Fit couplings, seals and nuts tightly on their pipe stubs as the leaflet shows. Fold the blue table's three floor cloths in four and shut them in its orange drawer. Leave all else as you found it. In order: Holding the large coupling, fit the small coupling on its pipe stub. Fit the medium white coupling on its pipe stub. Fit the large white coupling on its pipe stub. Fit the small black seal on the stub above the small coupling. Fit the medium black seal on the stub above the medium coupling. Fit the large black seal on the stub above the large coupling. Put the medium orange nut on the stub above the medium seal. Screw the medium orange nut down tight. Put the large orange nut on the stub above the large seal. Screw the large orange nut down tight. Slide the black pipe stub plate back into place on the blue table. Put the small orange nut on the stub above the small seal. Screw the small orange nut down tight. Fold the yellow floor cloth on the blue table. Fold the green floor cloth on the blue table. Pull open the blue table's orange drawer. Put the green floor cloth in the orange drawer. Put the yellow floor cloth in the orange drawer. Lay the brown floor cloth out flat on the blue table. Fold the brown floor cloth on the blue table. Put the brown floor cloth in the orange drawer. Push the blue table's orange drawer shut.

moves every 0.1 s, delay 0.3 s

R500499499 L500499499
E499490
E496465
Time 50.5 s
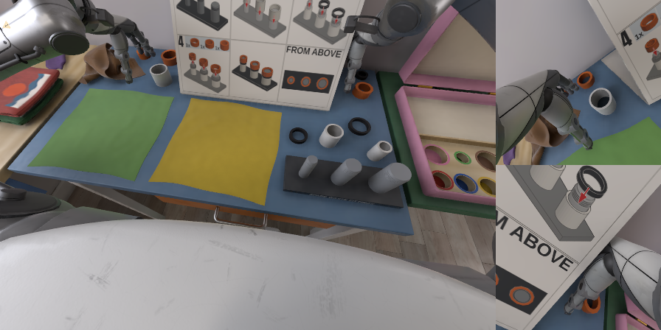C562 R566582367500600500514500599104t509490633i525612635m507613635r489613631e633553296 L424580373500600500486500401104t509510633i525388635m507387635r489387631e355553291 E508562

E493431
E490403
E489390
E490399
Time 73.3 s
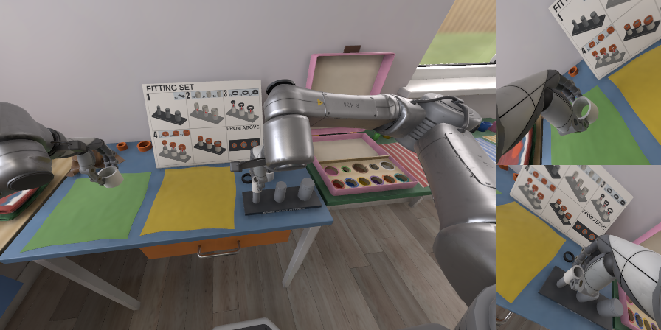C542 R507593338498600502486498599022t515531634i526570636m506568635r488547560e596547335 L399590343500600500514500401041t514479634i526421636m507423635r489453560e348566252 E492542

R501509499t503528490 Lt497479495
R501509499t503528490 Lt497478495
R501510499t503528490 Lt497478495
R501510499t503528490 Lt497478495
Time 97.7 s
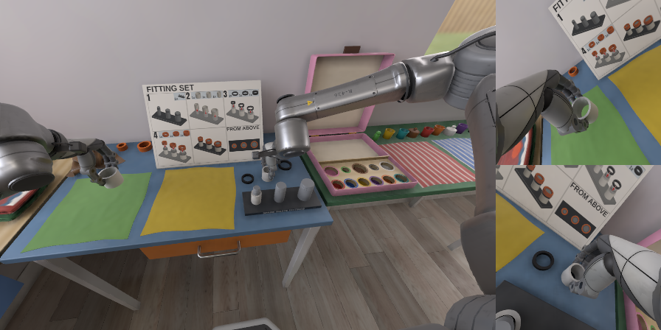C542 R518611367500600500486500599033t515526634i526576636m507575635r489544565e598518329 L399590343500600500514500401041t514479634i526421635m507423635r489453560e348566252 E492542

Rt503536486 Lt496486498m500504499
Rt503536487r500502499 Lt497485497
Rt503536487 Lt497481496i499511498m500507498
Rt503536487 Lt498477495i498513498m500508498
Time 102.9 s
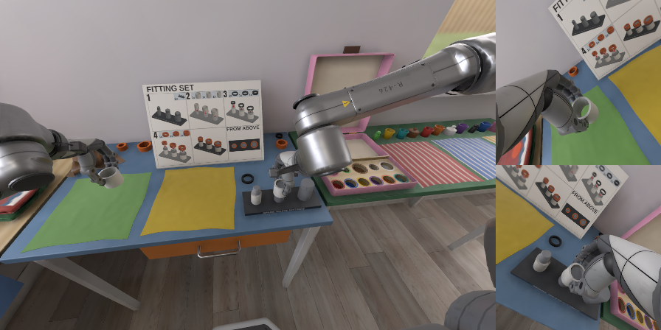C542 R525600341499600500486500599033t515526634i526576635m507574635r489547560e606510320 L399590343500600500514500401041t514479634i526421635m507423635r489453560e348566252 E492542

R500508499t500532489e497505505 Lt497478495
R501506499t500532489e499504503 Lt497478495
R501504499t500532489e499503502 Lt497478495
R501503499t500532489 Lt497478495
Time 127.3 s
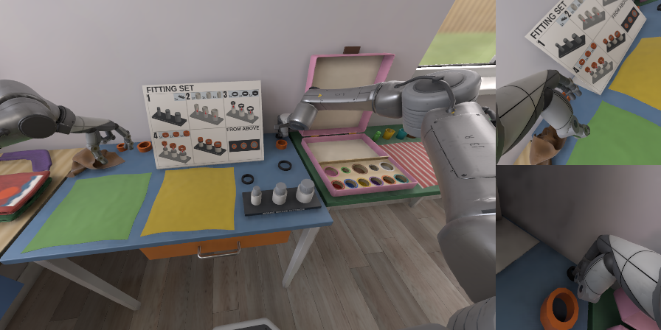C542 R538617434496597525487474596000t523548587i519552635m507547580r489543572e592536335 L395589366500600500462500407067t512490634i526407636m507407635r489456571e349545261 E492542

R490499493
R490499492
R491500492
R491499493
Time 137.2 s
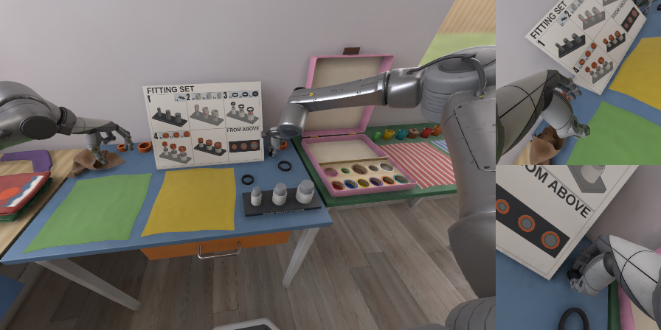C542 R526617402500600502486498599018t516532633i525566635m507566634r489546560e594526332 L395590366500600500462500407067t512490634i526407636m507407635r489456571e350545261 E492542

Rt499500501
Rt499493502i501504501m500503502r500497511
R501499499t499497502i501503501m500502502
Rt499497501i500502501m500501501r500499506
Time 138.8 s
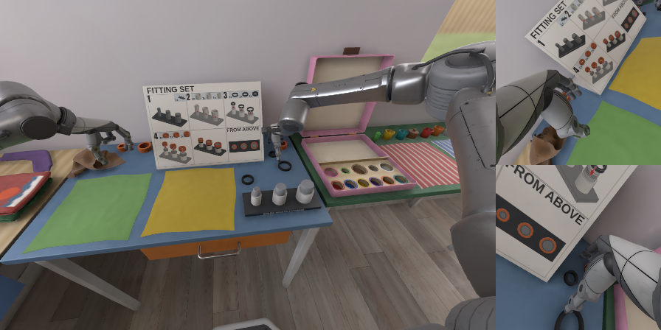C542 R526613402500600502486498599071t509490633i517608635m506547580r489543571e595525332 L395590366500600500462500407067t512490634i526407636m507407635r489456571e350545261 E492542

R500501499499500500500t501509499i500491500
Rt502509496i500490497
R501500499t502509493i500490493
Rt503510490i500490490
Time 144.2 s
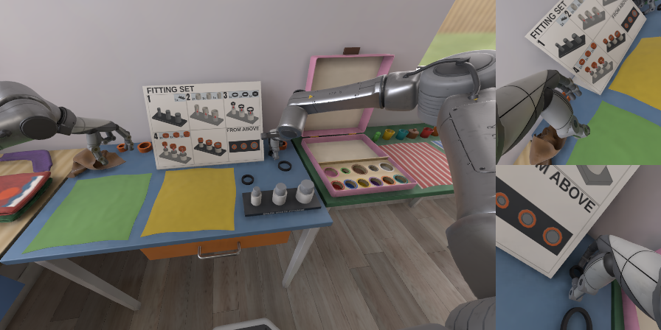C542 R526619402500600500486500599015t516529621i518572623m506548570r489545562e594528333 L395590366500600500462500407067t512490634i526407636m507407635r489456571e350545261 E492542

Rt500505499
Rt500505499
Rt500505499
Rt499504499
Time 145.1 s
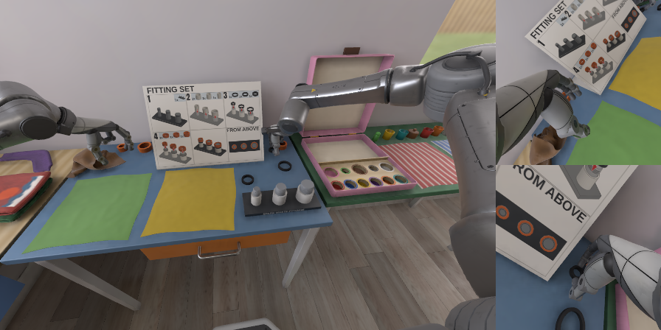C542 R526614402500600500486500599014t516530622i518571623m507548569r489546562e595526332 L395590366500600500462500407067t512490634i526407636m507407635r489456571e349545261 E492542

R499475485499500500500t499504499e505487493
R498477483t499504499e504486493
R497481480t499504499e503488494
R495483477t499504499
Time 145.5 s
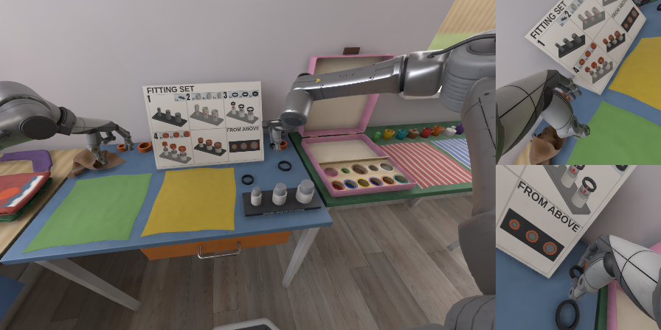C542 R526605397500600501486499599014t516530622i518571623m507548569r489546562e597519329 L395590366500600500462500407067t512490634i526407636m507407635r489456571e350545261 E492542

R492488471t499504499
R490493466t499504499
R489497463t499504499
R488499461t499504499
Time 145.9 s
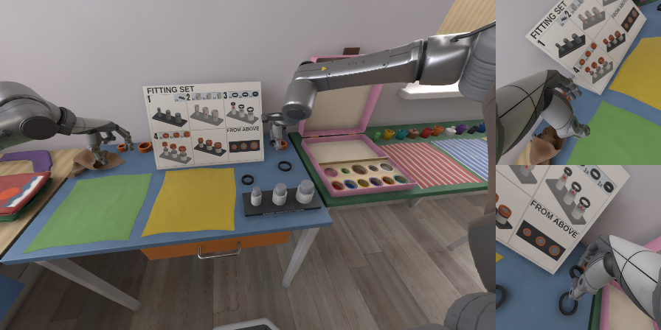C542 R524597389500600500486500599014t516530622i518571623m507548569r489546562e600513325 L395590366500600500462500407067t512490634i526407636m507407635r489456571e349545261 E492542

R487500460t499504499
R486500460t499504499
R487500461t499504499e488492502
R487500461t499504499e486491503
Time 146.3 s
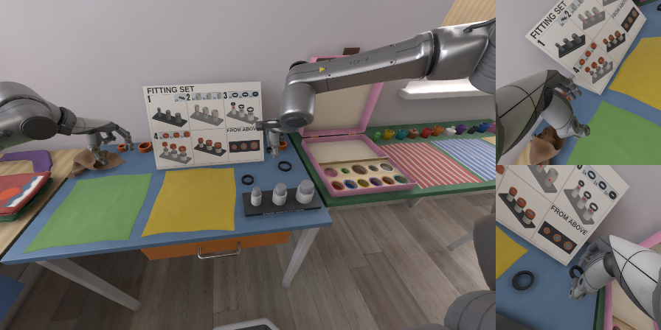C542 R519595374500600500486500599014t516530622i518571623m507548569r489546562e600509324 L395590366500600500462500407067t512490634i526407636m507407635r489456571e350546261 E492542

R487500460t499504499
R487500460t499504499
R487501460t499504499
R488501463t499504499
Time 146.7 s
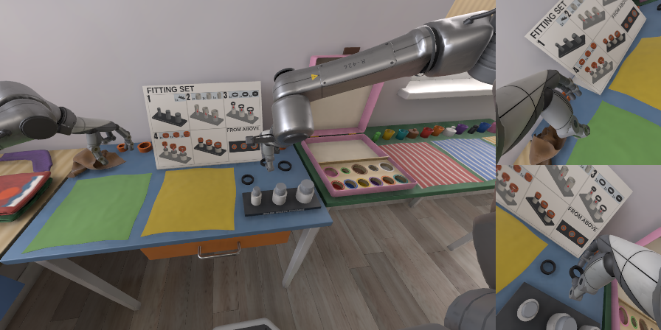C542 R514595358500600500486500599014t516530622i518571623m507548569r489546562e595506324 L395590366500600500462500407067t512490634i526407636m507407635r489456571e350545261 E492542

R492503473t499504499
R496505485t499504499
R499507494t499504499
R500508497t499504499
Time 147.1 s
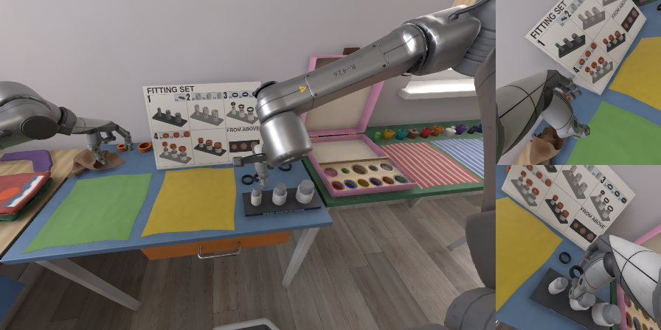C542 R508595342500600500486500599014t516530622i518571623m507548569r489546562e588504327 L395590366500600500462500407067t512490634i526407636m507407635r489456571e350546262 E492542

R501505499t499504499
R501502499t499504499
Rt499504499
Rt499504499
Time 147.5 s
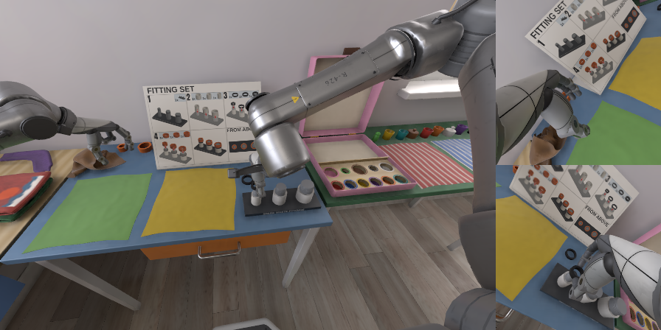C542 R507598338500600500486500599014t516530622i518571623m507548569r489546562e584505329 L395590366500600500462500407067t512490634i526407636m507407635r489456571e350546262 E492542

Rt499504499
Rt499504499
Rt499504499
Rt499504499
Rt499504499
R502499500t499504499
Rt499504499
Rt499504499
Rt499504499
Rt499504499
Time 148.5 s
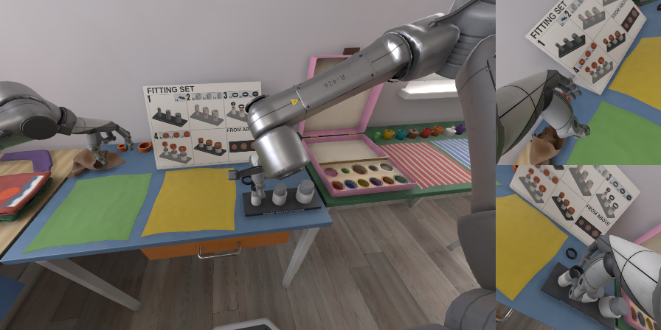C542 R507599338500600500486500599014t516530622i518571623m507548569r489546562e584505329 L395590366500600500462500407067t512490634i526407636m507407635r489456571e350546261 E492542

R500500499t499504499
R500501499t499504499
R501502500t499504499
R501502500t499504499
R501502499t499504499
R501502499t499504499
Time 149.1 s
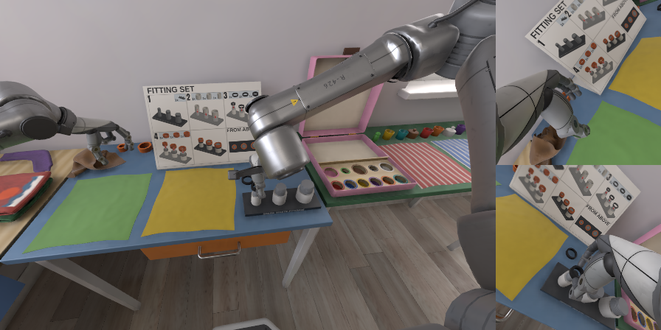C542 R507599338500600500486500599014t516530622i518571623m507548569r489546562e584506329 L395590366500600500462500407067t512490634i526407636m507407635r489456571e350546261 E492542

R501503499t499504499e497500501
R500503499t499504499
R500502499t499504499
R501503499t499504499
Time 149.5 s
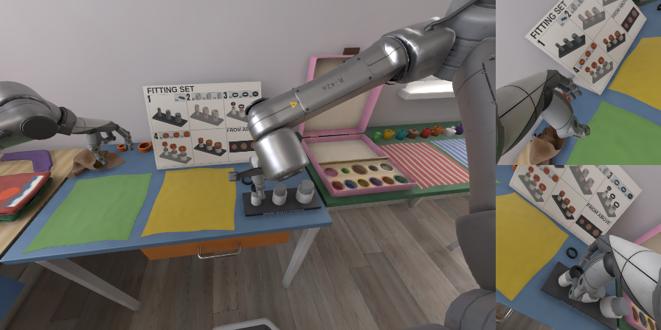C542 R507600338500600500486500599014t516530622i518571623m507548569r489546562e584506330 L395590366500600500462500407067t512490634i526407636m507407635r489456571e350546261 E492542

R502504499t499504499
R502505499t499504500
R502505499t499504500
R501503499t499505499
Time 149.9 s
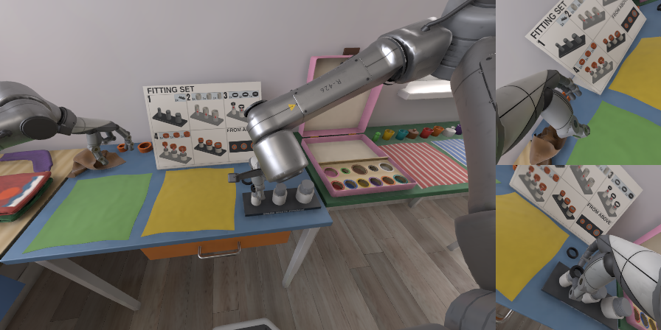C542 R506601338500600500486500599014t516530622i518571623m507548569r489546562e583506330 L395590366500600500462500407067t512490634i526407636m507407635r489456571e350546262 E492542

R501502499t499506498
Rt499506498
Rt499506499i501494498
R501499499t499506499
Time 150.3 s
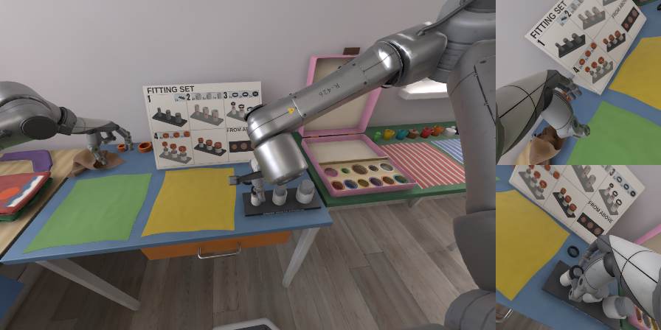C542 R507603338500600500486500599016t516528623i518572624m507548569r489546562e583507330 L395590366500600500462500407067t512490634i526407636m507407635r489456571e350546261 E492542

Rt499506499
Rt499506498
Rt499506498
R501500499t500512497i502488496m500500501r500499501
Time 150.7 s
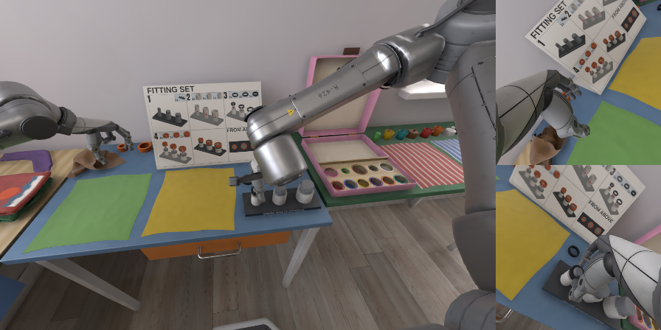C542 R507604338500600500486500599017t516528623i518573624m507548569r489546562e582508331 L395590366500600500462500407067t512490634i526407636m507407635r489456571e350545261 E492542

R501502499t500520494i503481491
R501504499t501526491i504476488r500500499
R501504499t501526491m500500499
R501504499t501525491m500500498
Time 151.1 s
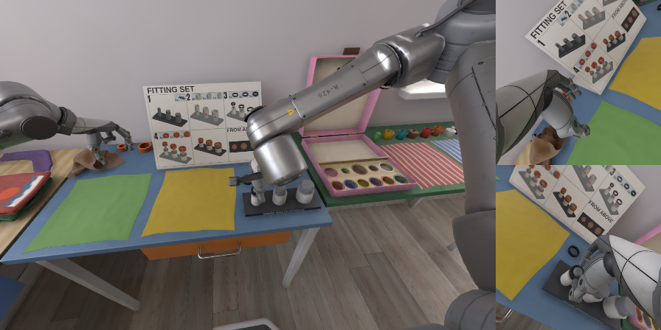C542 R507604338500600500486500599016t516528622i518572624m507548570r489546562e582508331 L395590366500600500462500407067t512490634i526407636m507407635r489456571e350545261 E492542

R501504499t501525491r500501499
R501503499t501525491
R501502499t501525492
R501502499t501525492
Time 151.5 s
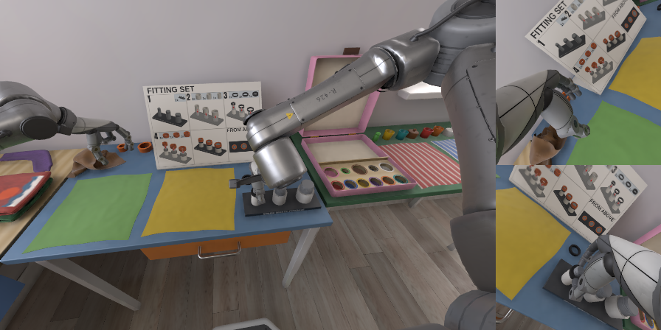C542 R507605338500600500486500599015t516529622i518572623m507548569r489546561e582509331 L395590366500600500462500407067t512490634i526407636m507407635r489456571e350545261 E492542

Rt501525492
R500502499t501525491
R500503499t501525492 L501499499
R501503499t501525492
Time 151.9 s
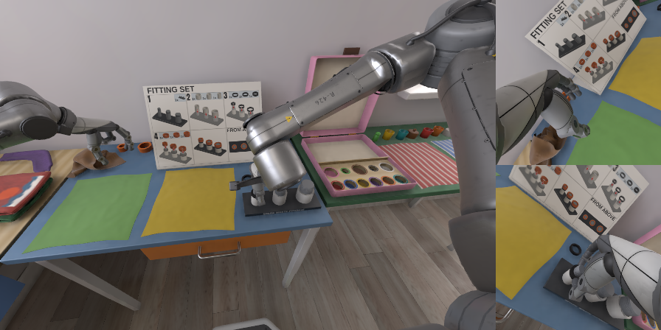C542 R507607338500600500486500599015t516529622i518572623m507548568r489547560e581510332 L395590366500600500462500407067t512490634i526407636m507407635r489456571e350545261 E492542

R501504499t501525492
Rt501525492
R501504499t501525492
Rt501525492
Rt501525492
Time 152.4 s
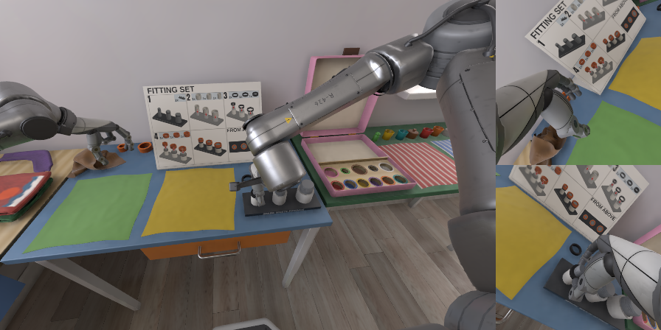C542 R507607339500600500486500599015t516529622i518572623m507548568r489547560e581511333 L395590366500600500462500407067t512490634i526407636m507407635r489456571e350546262 E492542

Rt501525492
Rt501525492
Rt501525492
Rt501525492
Rt501525492
R501504499t501525492
R501505499t501525492
R501506499t501525492
R501506499t501525493
R501507499t501525493
Rt501525493
Rt502525492i504478490
Rt502525492
Rt502525493
Rt502525493
Rt502525493
R501505499t502525493
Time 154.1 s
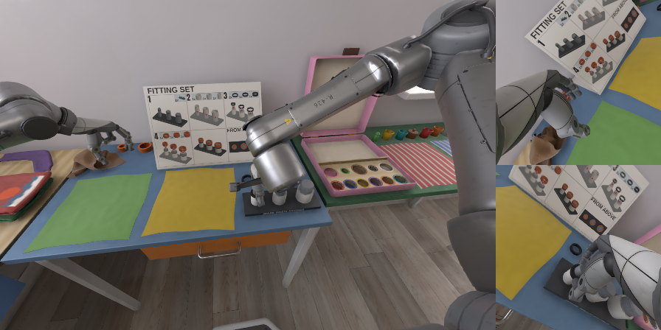C542 R507608339500600500486500599015t516529621i518571622m507548568r489547560e581511333 L395590366500600500462500407067t512490634i526407636m507407635r489456571e350546262 E492542

R501504499t502525493
R501502499t502525493
R501501499t502525493
R501500499t502525492
R501499499t502525492
R501498499t502525492
R501497499t502525492
R501497499t503525492
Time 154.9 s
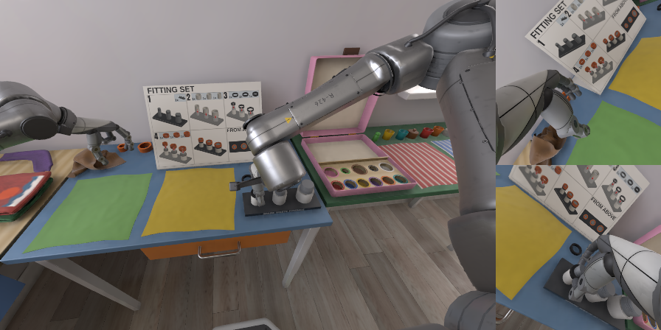C542 R507607339500600500486500599015t516529621i519572622m507548568r489547560e581511332 L395590366500600500462500407067t512490634i526407636m507407635r489456571e350546262 E492542

Rt503525491i504477489
Rt503525491
Rt502525492
R500499499t503525492
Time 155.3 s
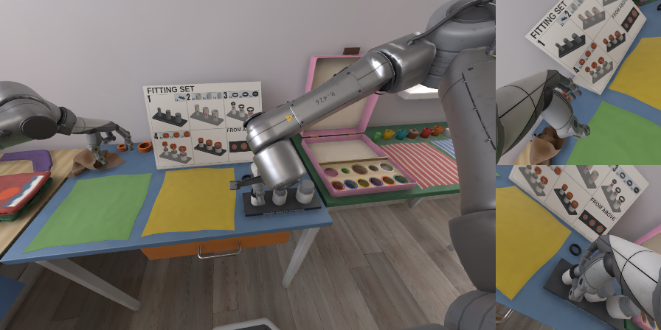C542 R507606338500600500486500599015t516529622i519572623m507548568r489547560e582510332 L395590366500600500462500407067t512490634i526407636m507407635r489456571e350545261 E492542

R499499499t503525492
Rt503525491i496477488
hold
hold
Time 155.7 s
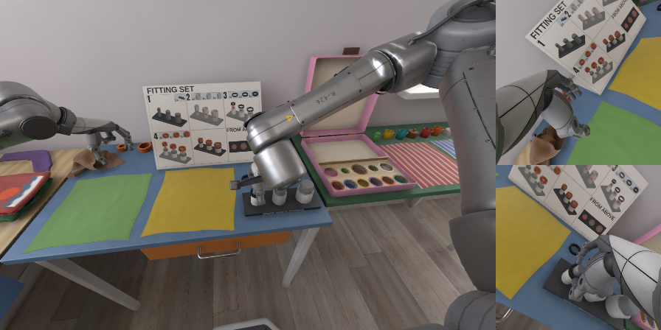C542 R507606338500600500486500599014t516529622i526571623m507548568r489547560e582510332 L395590366500600500462500407067t512490634i526407636m507407635r489456571e349545261 E492542

hold
R501497499t504528489i505474487
R501495499t505531488i506471485
R501497499t505531487
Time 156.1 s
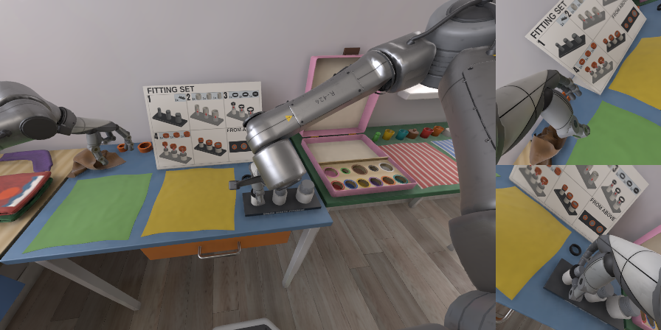C542 R507606338500600500486500599015t516529622i518572623m507548568r489547560e582510332 L395590366500600500462500407067t512490634i526407636m507407635r489456571e350545261 E492542

R501502499t505531487i505470484
R501504499t505531487
R501504500t505531488
R501504499t505531488
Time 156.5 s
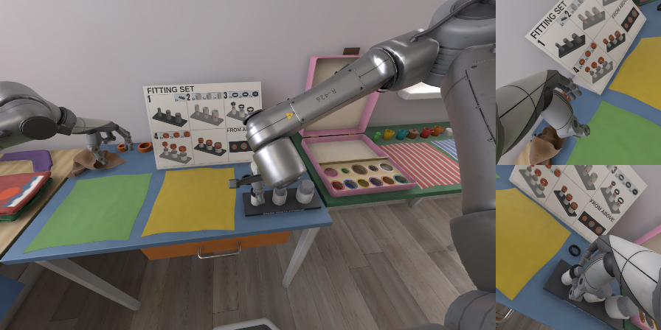C542 R507605338500600500486500599015t516529622i518572623m507548568r489547560e582509332 L395590366500600500462500407067t512490634i526407636m507407635r489456571e350545261 E492542

R501504499t505531488
R501503499t505531488
R501504499t505531488
R501506499t505531488
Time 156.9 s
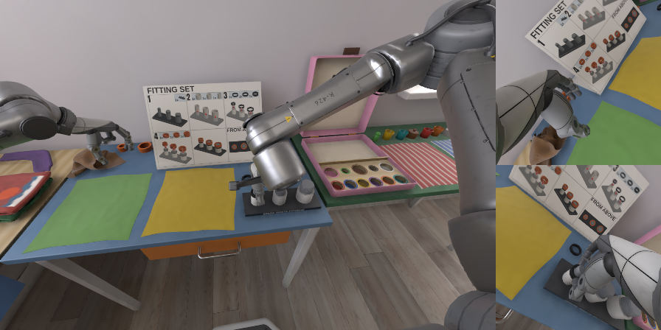C542 R507607338500600500486500599015t516529622i518572623m507548568r489547560e581511332 L395590366500600500462500407067t512490634i526407636m507407635r489456571e350545261 E492542

R501507499t505531488
R501507499t505531489i506471484
R501508499t505531489
R502509499t504531489i506471485
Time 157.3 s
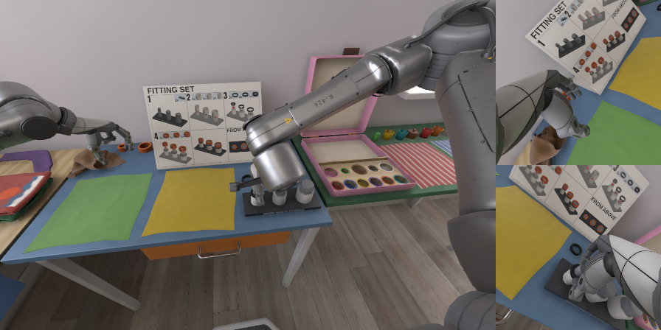C542 R506608339500600500486500599014t516530621i518572623m507548568r489547560e581511333 L395590366500600500462500407067t512490634i526407636m507407635r489456571e350546262 E492542

R502510499t503531489
R501511499t503531490
R501512499t503531490
Rt503531490
